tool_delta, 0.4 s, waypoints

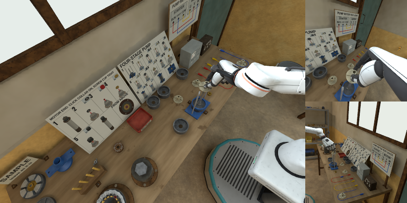R 235 555 447, -32 93 19, 39 -5 92, 5, tips 21 48 177, 22 85 178, 9 63 89, -14 60 80, -31 59 72. Base. Camera 802, -7 84 53, 100 8 0

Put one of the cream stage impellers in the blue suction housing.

R497496503500500500495t502520494i503481494m500500500r500500500l501499501
